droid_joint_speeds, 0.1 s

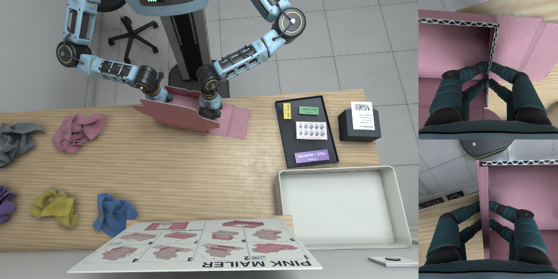R joints 50 33 -73 110 57 -94 -4, 388 -86 837, 1 0 -100, 28 96 0, 3, tips 18 -13 127, 19 6 126, -19 6 126, -19 -13 127. L joints 65 43 -86 110 58 -77 -33, 452 124 851, 21 -4 -98, 22 98 0, 0, tips 17 5 129, 19 -7 126, -19 -7 131, -19 5 129. Torso joints 712. Base. Camera 830 186 1793, -27 -7 -96, 3 100 -9

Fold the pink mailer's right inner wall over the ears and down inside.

[0.05, 0.04, 0.06, 0.09, 0.07, -0.08, 0.02, 1.00, 0.000, 0.011, -0.010, 0.000, -0.020, -0.020, 0.000, -0.020, -0.020, 0.000, 0.011, -0.020, 0.06, 0.00, 0.04, 0.09, 0.05, -0.10, 0.05, 1.00, 0.000, 0.000, 0.000, 0.000, 0.000, 0.000, 0.000, 0.000, 0.000, 0.000, 0.000, 0.000, 0.000, 0.000, 0.000, 0.00]
